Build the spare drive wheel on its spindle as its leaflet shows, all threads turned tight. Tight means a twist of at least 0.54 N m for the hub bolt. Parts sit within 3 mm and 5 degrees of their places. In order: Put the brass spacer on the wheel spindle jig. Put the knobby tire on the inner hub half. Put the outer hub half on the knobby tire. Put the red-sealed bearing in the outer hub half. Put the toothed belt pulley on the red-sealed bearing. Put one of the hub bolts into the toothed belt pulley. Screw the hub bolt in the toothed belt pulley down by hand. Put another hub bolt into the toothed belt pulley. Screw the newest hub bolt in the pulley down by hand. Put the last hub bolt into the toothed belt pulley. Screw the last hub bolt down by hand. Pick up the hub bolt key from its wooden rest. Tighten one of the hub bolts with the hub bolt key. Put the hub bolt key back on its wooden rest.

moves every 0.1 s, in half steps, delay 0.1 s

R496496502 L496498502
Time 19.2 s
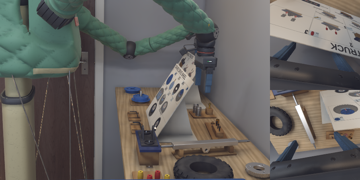C514 R566581598500600500486500599110e479468525 L593585777500600500486500599110e488579830

R498492502 L498494502
R498480502e516484509 L498482502e512480488
R498462502e516466509 L498464502e510462490
R496450500e514456509 L498448504e510452490
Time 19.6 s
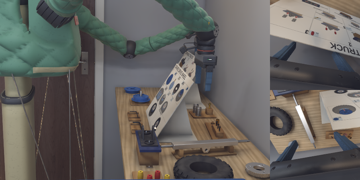C514 R567577598500600500486500599110e479464525 L594582777500600500486500599110e489575830

R496496502 L496496502
hold
L498496502
R496496500
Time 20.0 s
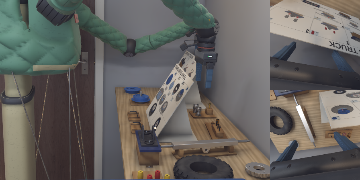C514 R566577598500600500486500599110e479464526 L593581777500600500486500599110e489575830

hold
hold
B500496500
B501488500
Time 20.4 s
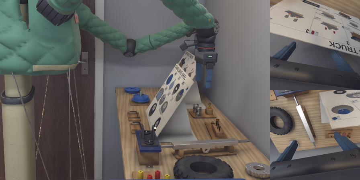C514 R566577598500600500486500599110e479464525 L593581777500600500486500599110e489575829

B502477500
B503467500
B503461500
B503458500
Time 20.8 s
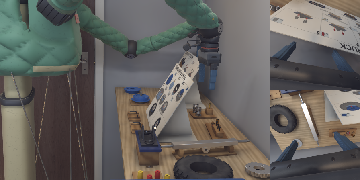C514 R570577585500600500486500599110e481465511 L596581764500600500486500599110e492575816

B504460500
B503466500
B502474500
B501483501
